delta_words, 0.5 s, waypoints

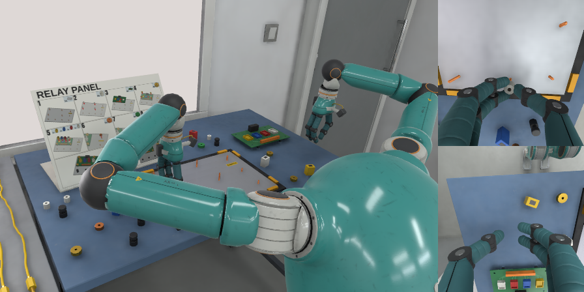R 386 504 1104, -1 100 0, -82 -1 -58, 21, tips 0 -19 145, 12 18 147, -12 19 147. L -96 568 848, -1 100 1, 58 1 -81, 4, tips 0 12 144, 12 -10 146, -12 -8 146. Base. Camera 623, 4 46 89, 100 -8 0

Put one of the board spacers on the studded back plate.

R open 1t500499501i500500500m500500500 L down 13 close 4t500491496i500508497m500508497
